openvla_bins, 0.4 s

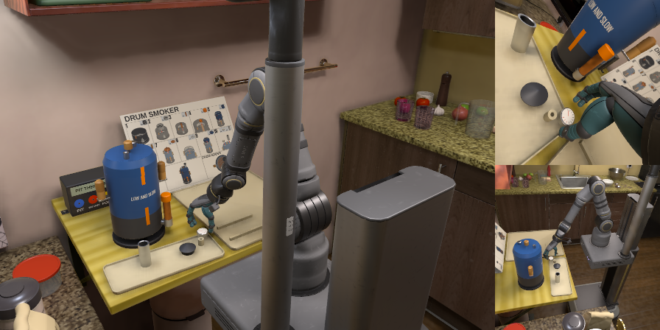R -131 175 1200, 0 91 42, -84 -23 49, 51, tips 13 7 105, 20 70 105, 6 71 106. Base. Camera 718, 0 -90 -43

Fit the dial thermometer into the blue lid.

128 138 133 128 128 128 118 128 130 128 128 124 128 128 123 128 128 128 128
